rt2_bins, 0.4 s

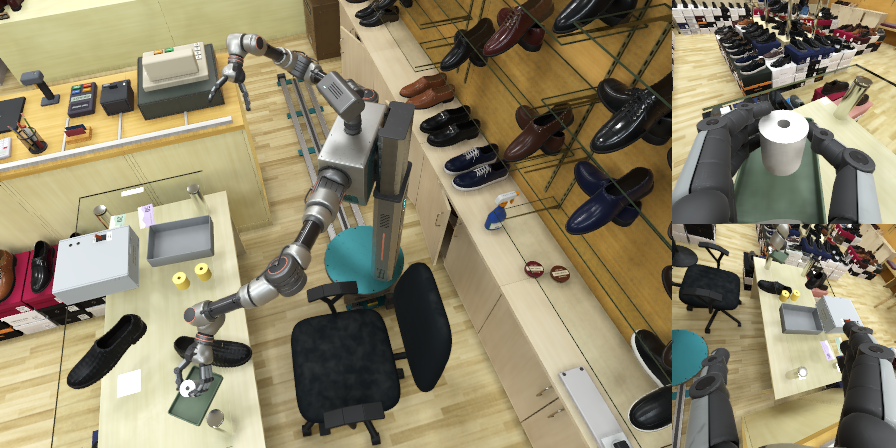R 557 5 567, -6 81 -59, 83 37 41, 126, tips 0 -75 145, 23 74 147, 0 74 147, -23 74 147. L 321 979 224, -1 92 -39, 100 1 0, 45, tips 0 32 144, 23 -22 145, 0 -31 147, -23 -31 147. Base. Camera -309 1166 1631, 21 -54 -81, -95 -30 -5

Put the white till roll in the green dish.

0 128 128 128 128 128 128 0 128 128 128 128 128 128 128 128 128 128 128 128 129 132 106 130 128 128 194 128 128 128 128 128 128 128 128 128 128 128 128 128 128 128
